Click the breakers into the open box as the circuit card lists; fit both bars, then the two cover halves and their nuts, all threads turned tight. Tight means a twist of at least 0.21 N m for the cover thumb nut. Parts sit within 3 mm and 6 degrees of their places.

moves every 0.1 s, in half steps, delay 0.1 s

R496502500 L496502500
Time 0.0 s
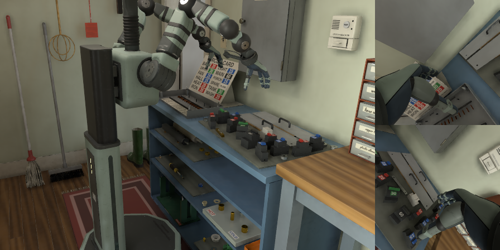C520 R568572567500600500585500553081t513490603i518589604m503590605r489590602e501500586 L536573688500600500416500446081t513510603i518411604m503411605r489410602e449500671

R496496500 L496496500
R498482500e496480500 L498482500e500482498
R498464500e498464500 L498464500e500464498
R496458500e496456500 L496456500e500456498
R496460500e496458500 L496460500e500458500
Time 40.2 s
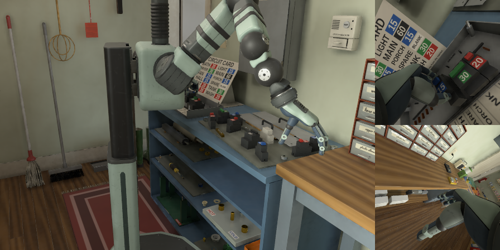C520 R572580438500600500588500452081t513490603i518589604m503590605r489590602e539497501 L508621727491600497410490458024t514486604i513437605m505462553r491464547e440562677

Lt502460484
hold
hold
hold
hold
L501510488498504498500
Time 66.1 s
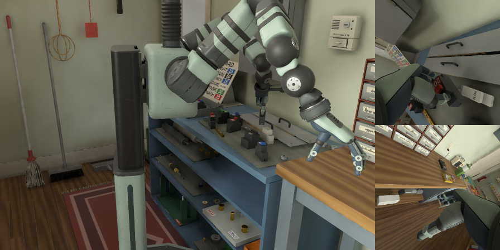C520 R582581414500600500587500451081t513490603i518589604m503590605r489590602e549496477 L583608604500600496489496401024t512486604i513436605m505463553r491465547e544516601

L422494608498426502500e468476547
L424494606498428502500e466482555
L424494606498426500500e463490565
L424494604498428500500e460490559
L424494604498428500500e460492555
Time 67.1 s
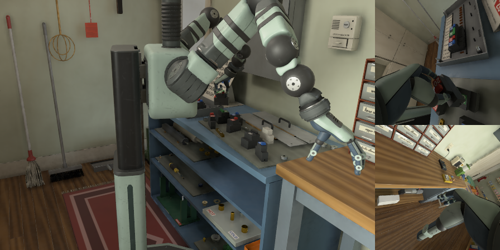C520 R582581414500600500587500451081t513490603i518589604m503590605r489590602e549496477 L541603665509600497598490480024t512486604i513436605m505463553r491465547e521513634

L424512604500428500500e489542539
L427530598502432500500e501556534
L435546589502438500500
L453558564502456498500
L471564538502474498500
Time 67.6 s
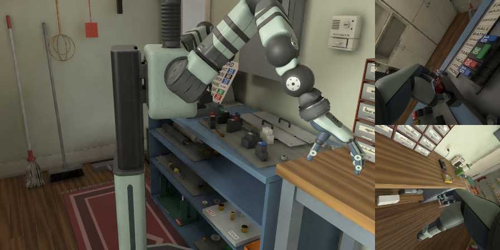C520 R582580414500600500587500451081t513490603i518589604m503590605r489590602e549497477 L524613690510599503592489538024t512486604i513436605m505463553r491465547e519531646

L483554517502486500500
L492536505
L498518498
hold
hold
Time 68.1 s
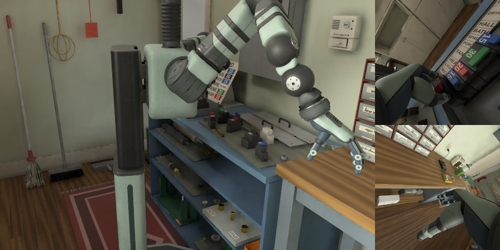C520 R582581414500600500587500451081t513490603i518589604m503590605r489590602e549497477 L522622693510599504590489543024t512486604i513436605m505463553r491465547e519539648

hold
hold
L500500496
L500500494
L500500494
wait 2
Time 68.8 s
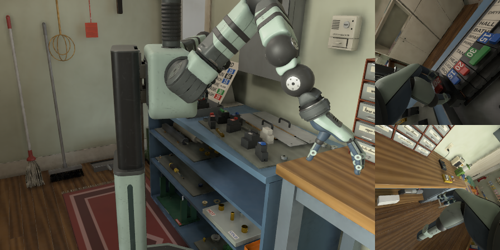C520 R582581414500600500587500451081t513490603i518589604m503590605r489590602e549497477 L522622692510599504590489543024t512486604i513436605m505463553r491465547e519538648

hold
Lt506460484m500499499r500499499
hold
hold
L494504506502498500500
L491508515502496500500
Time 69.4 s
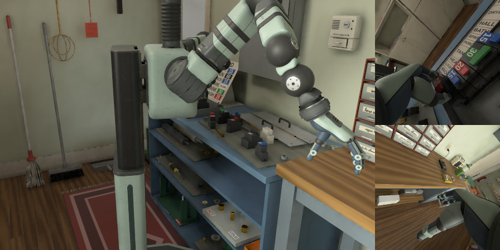C520 R582581414500600500587500451081t513490603i518589604m503590605r489590602e549497477 L522622692510599504590489543024t514486604i513437605m505462552r491464546e519538648

L493512511
L496516502
L494512496
L490508497
L492508501496498506500
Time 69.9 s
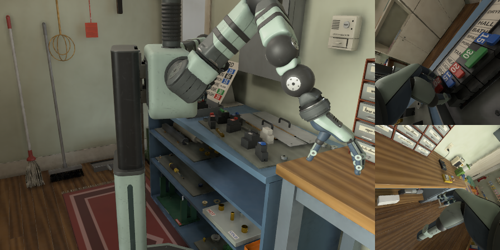C520 R582581414500600500587500451081t513490603i518589604m503590605r489590602e549497477 L520625694510599505589489544024t513486604i513437605m505462552r491464546e518541649

L500510502493498513500
L506518502495500512500
L506522502497500510500
L500522500
L498526500
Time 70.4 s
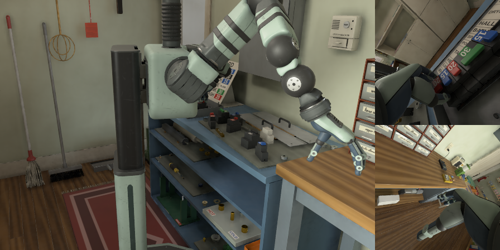C520 R582581414500600500587500451081t513490603i518589604m503590605r489590602e549496477 L522627694501600502589498545024t513486604i513437605m505462552r491464546e524551646

L496526500t504459484
L496528502
hold
hold
L496520500t503468490i504531489
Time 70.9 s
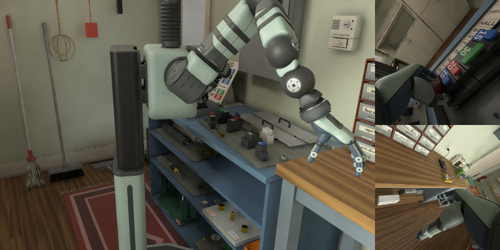C520 R582581413500600500587500451081t513490603i518589604m503590605r489590602e549497477 L522627694501600502589498545024t512486604i513437605m505462552r491464546e525553645

L496514500496502500500t501489498i501511498
L496510502t499500500i499500500
L496508504t499500500i497499500
L496504500t499500500
L498496498t501500500i500499500
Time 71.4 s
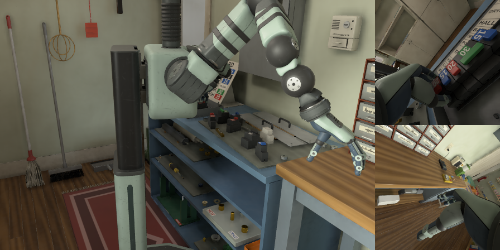C520 R582581414500600500587500451081t513490603i518589604m503590605r489590602e549497477 L522627694501600501589499545028t512489604i513435605m505462552r491464546e525552645

L498480498t501502500i500497500
L500464496t501506500i500493500m500501503r500501503
L509458481500508500500t501509500i500490500m500502506r500502505
L523464462500516500500t500506500m500502506r500502506
L543472434500528500500t500502500i500497500m500501506r500502505
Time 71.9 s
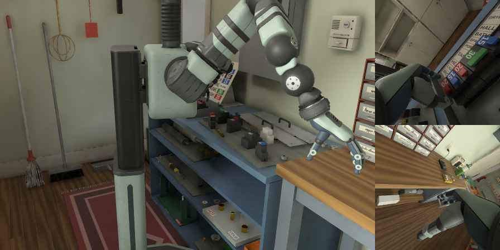C520 R582580414500600500587500451081t513490603i518589604m503590605r489590602e549497477 L524619691501600501592499540039t513497604i513426605m505464557r491466551e527542643

L557480411500542500500m500500504r500501504
L564484399500548500500t500499500m500499503
L568490394500550500500r500500502
L566496395500548502500
L566498395500548502500m500500501
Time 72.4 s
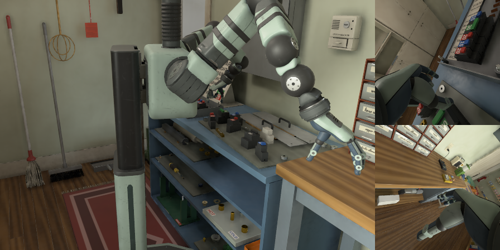C520 R582581414500600500587500451081t513490603i518589604m503590605r489590602e549497477 L542615664501600501600499497039t513496604i513425605m505463562r491467555e531524632

L566498397500550500500
L566498397498550500500
L566500397498548500500
L566500399500548500500
L566500399500548500500
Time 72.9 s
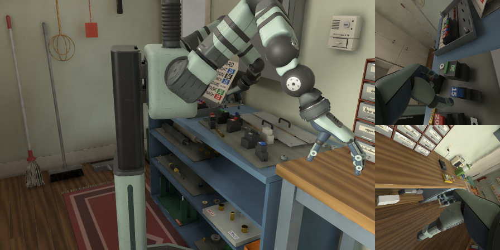C520 R582581414500600500587500451081t513490603i518589604m503590605r489590602e549497477 L561614636500600501587500451039t513496604i513425605m505463562r491467555e541519612

L566500399500548500500
L568500398500550498500
L568500400500550500500
L568504400500548500500
L563508405500546500500
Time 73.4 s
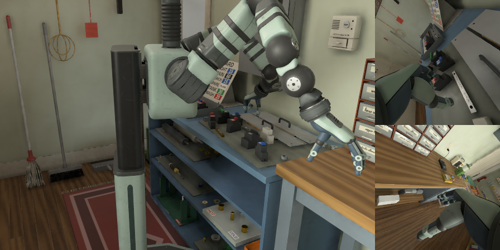C520 R582581414500600500587500451081t513490603i518589604m503590605r489590602e549496477 L580613607500600502556501417039t513496604i513425605m505463562r491467555e548521586

L552510422500538498500
L541514437498530498500
L527518460498520500500e506524469
L514520479500512500500
L506514494500506498500
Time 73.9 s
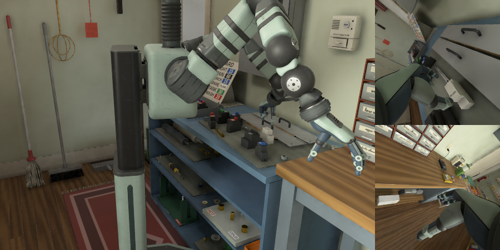C520 R582581414500600500587500451081t513490603i518589604m503590605r489590602e549496477 L591617592501600501533501406039t513496604i513425605m505463562r491467555e549528573

hold
hold
hold
hold
hold
L496502504
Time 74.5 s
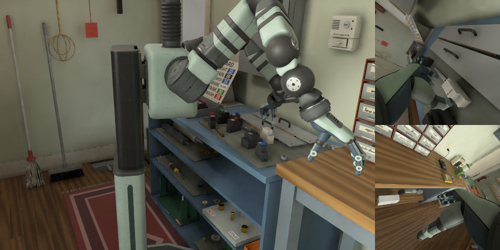C520 R582581414500600500587500451081t513490603i518589604m503590605r489590602e549496477 L591617592501600501532501405039t513496604i513425605m505463562r491467555e549528573

hold
L496502504
hold
hold
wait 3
L498514500t500496500i500504500
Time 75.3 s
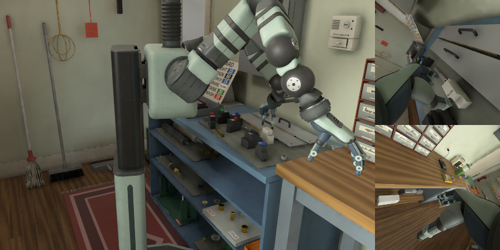C520 R582581414500600500587500451081t513490603i518589604m503590605r489590602e549496477 L591618592501600501532501405039t513496604i513425605m505463562r491467555e550528573

L496526500t500495500i500506500
L496534500t500495500i500506500
L498536502498500502500t500496500i500505500
L498530502t500496500i500505500
L496522500t500496500i500505500
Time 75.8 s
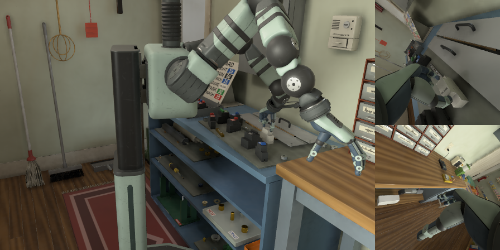C520 R582581414500600500587500451081t513490603i518589604m503590605r489590602e549496477 L591625592500600501532500405030t513491604i513432605m505463562r491467555e551534573

L496512500t500496500i500505500
Lt500500501i500501500
Lt501485498i501515497m500500499r500500499
Lt503469492i504530491m500500497r500500497
Lt504459484i506539483
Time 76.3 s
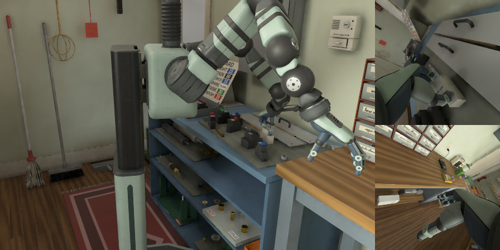C520 R582581414500600500587500451081t513490603i518589604m503590605r489590602e549496477 L591627592500600500532500405025t513487605i513436605m505463561r491466554e552535573

Lm500500497
Lt504459484i504540482m500500497r500500498
Lr500500498
Lm500500497r500500498
Lr500500498
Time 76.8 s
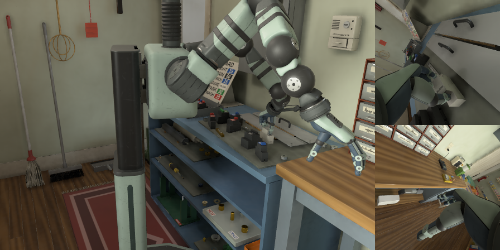C520 R582581414500600500587500451081t513490603i518589604m503590605r489590602e549496477 L591627592500600501532500405024t513486605i513436605m505463557r491466551e551535573

L498500502
L498486502m500500498r500499498
L498466502
L496446502
L496430502t505460483m500499498r500499499
L496430502
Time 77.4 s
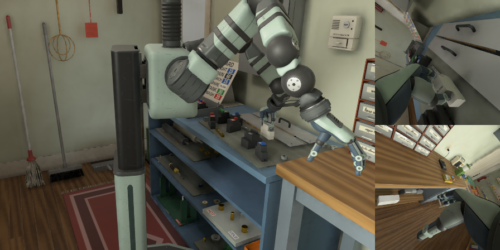C520 R582581414500600500587500451081t513490603i518589604m503590605r489590602e549496477 L591620592500600500532500405024t512486605i513436605m505463554r491466549e550530574

L496440500
L498456502r500499499
L498472502
L498486502
hold
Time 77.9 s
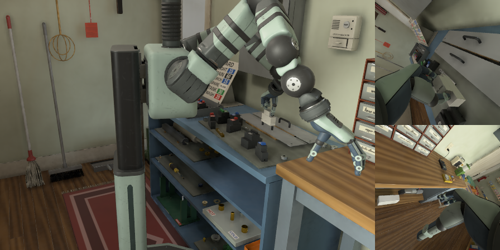C520 R582581414500600500587500451081t513490603i518589604m503590605r489590602e549496477 L591604592501600500532500405024t513485604i513436605m505462553r491464547e546519573

L496502502
hold
B500501501
B499506510
B498515526
B497524542
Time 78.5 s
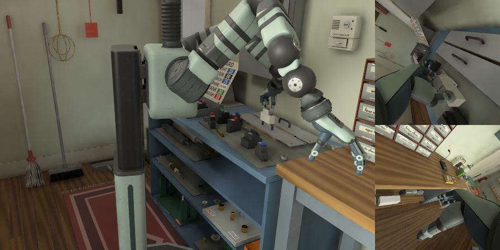C520 R585582419500600501589501455081t513490603i518589604m503590605r489590602e550496483 L588604598500600501536501407024t513485604i513436605m505462553r491464547e543519579

B496531555
B495536562
B495536561
B496532555
B497523542
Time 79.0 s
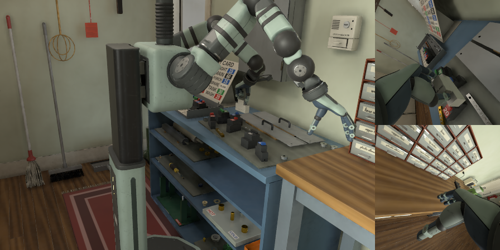C520 R599580462500600499596500473081t513490603i518589604m503590605r489590602e552496512 L566605637500600500553500415024t513485604i513436605m505462553r491464547e528519605

L501498490502500500500 B498514525
hold
hold
hold
hold
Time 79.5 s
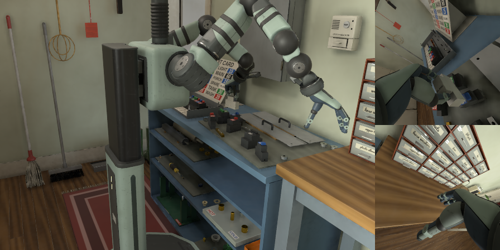C520 R602581473500600500598500479081t513490603i518589604m503590605r489590602e552496524 L558604646500600501559501419024t513485604i513436605m505462553r491464547e520519615

hold
hold
hold
hold
L498502498
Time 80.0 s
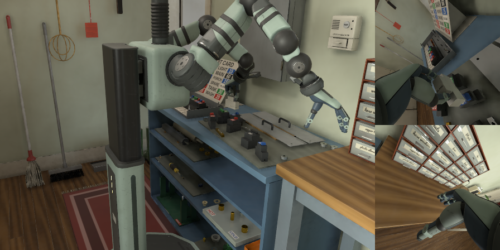C520 R601581474500600500598500479081t513490603i518589604m503590605r489590602e551496525 L557604646500600501559500419024t513485604i513436605m505462553r491464547e520519615

hold
L493500509500504500500
L482500523500512498500
L469500545498524498500
L457500568498540498500
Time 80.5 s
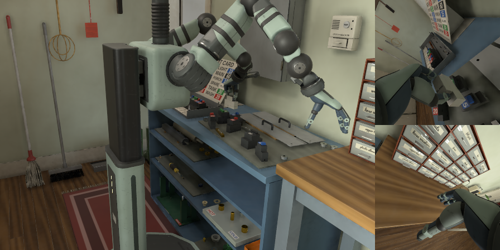C520 R601581473500600500598500479081t513490603i518589604m503590605r489590602e551496525 L556604650501600501553500415024t513485604i513436605m505462553r491464547e519517617

L444502585498552498500
L435502597496558498500
L434502603494560498500
L432502604496562498500
L430502606498564498500
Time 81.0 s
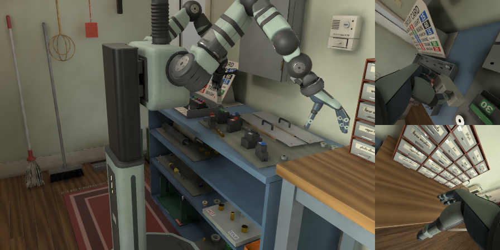C520 R601581473500600500598500479081t513490603i518589604m503590605r489590602e552496524 L538604678500600496498496400024t513485604i513436605m505462553r491464547e498503642

L432502606498562500500
L432502608498562502500
L434502607498562502500
L432502610498564502500
L434502607498564502500
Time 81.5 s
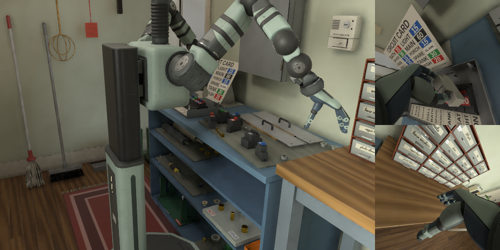C520 R601581473500600500598500479081t513490603i518589604m503590605r489590602e552496524 L519605708496600494442493419024t513485604i513436605m505462553r491464547e468504663

L438504603498562502500
L443506595498556502500
L450512578500548502500
L464524553500534502500
L478540532500518500500
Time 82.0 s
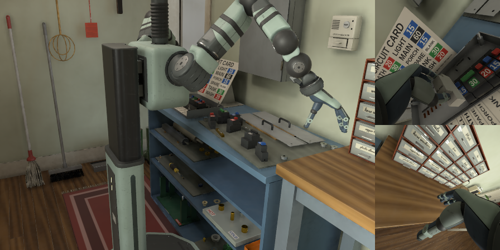C520 R601580474500600500598500479081t513490603i518589604m503590605r489590602e552496524 L505608731491599495411490455024t513485604i513436605m505462553r491464547e457518674

L491556511502506500500t506461484
L498560500
L498550498
L500532498
hold
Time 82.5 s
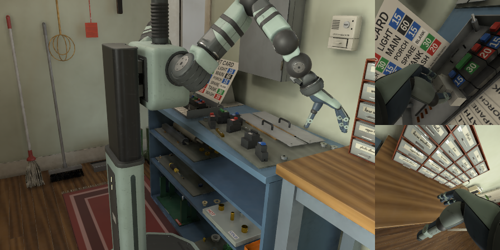C520 R601581474500600500598500479081t513490603i518589604m503590605r489590602e552496524 L504621733490599496410490458024t515485604i513436605m505462553r491464547e458527678

hold
L498500496
hold
hold
hold
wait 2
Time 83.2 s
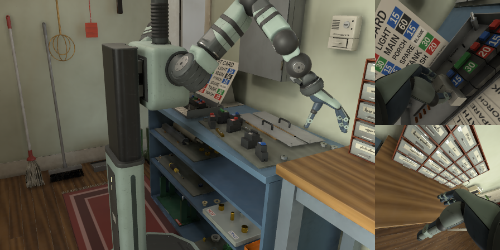C520 R601581474500600500598500479081t513490603i518589604m503590605r489590602e552496524 L504621732490599496410490457024t515485604i513436605m505462553r491464547e458528678

Lt502460483i506541481
hold
L502500498500502500500
L502500496
L500500496500500500500
hold
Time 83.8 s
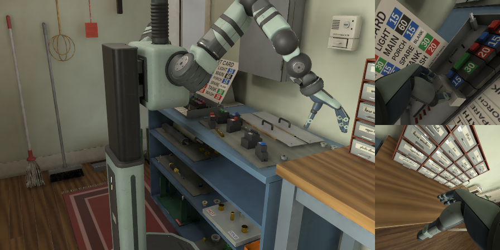C520 R601581474500600500598500479081t513490603i518589604m503590605r489590602e552496524 L504621732490599496410490458024t514485604i512436605m505462553r491464547e459528678

hold
L501504492500504500500
L505510486500508500500
L505514488
L502516494
L504512498
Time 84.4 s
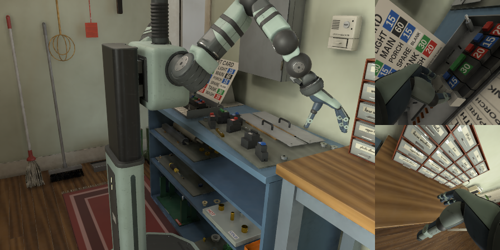C520 R601581474500600500598500479081t513490603i518589604m503590605r489590602e552496524 L505624730490599497408490461024t513485604i512436605m505462553r491464547e459529679

L506508502t503461484
L502508500504500494500
L494510496507500487500
L492514495507500487500
L492518495503500490500
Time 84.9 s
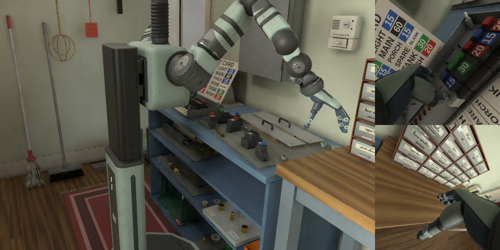C520 R601581474500600500598500479081t513490603i518589604m503590605r489590602e552496525 L505626731494600499408494461024t513486604i512436605m505462553r491464547e458531679

L494520496502500494500
L494524498
L496526498
L496526498
Lt505459483i507539482
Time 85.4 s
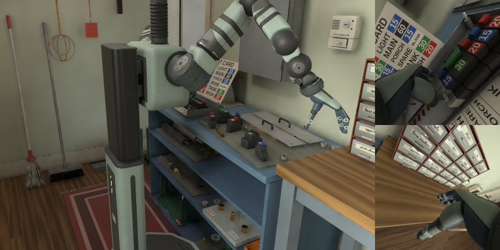C520 R601581473500600500598500479081t513490603i518589604m503590605r489590602e552497525 L505627730500600502408501461024t512487604i512437605m505462553r491464547e455533680

hold
hold
L494518498t502477495i503521495
L494512498t499500500i499500500
L496508498t500501500i500499500
L496506496
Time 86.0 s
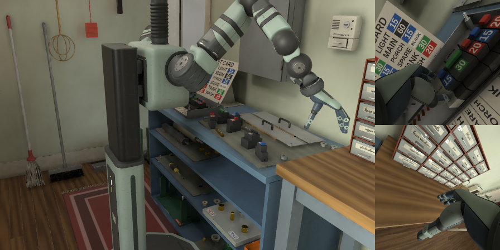C520 R601581473500600500598500479081t513490603i518589604m503590605r489590602e552497525 L505627730499600501408500461027t512489604i511436605m505462553r491464547e455532680

L496502496t500499500i500499500
L496494498t501500500i500499500
L498478498t500504500i500496500
L500462494t501507500i501492500m500501504r500501504e491464489
L506458479500494500500t500508500i501489500m500502506e491454485
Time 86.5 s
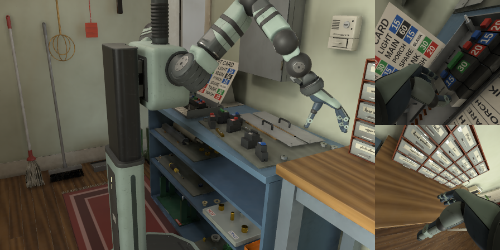C520 R601580474500600500598500479081t513490603i518589604m503590605r489590602e552496525 L504623730499600501408500461033t512492604i512431605m505463553r491464548e454528679

L513464459500484500500t501505500i501494500m500501507r500501504
L520472428500472500500t500501500i500499500m500500505r500501504
L528478401500464500500m500499504r500501504
L531484385500456500500
L535490377500452500500r500500502
